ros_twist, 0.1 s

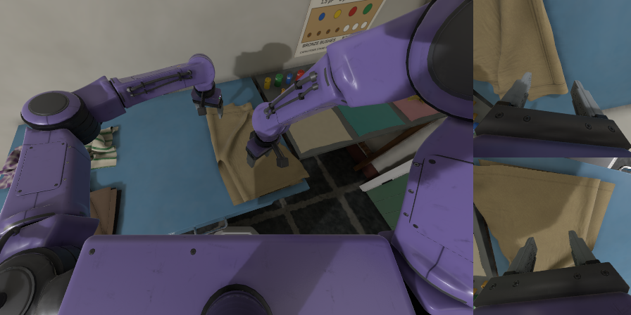R 397 -76 902, 3 4 -100, -61 79 1, 60. L 603 105 905, 15 1 -99, 23 97 4, 74. Base. Head 0 62. Camera 115 0 1433, 47 0 -88, 0 -100 0

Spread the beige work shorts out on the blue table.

right_twist: {linear: {x: -0.052, y: 0.032, z: -0.022}, angular: {x: -0.03, y: 0.01, z: -0.14}}
right_gripper: {position: 0.060}
left_twist: {linear: {x: 0.043, y: 0.013, z: -0.020}, angular: {x: 0.00, y: -0.02, z: 0.34}}
left_gripper: {position: 0.074}
cmd_vel: {linear: {x: 0.000, y: 0.000}, angular: {z: 0.00}}
head: {pan: 0.00, tilt: 0.00}
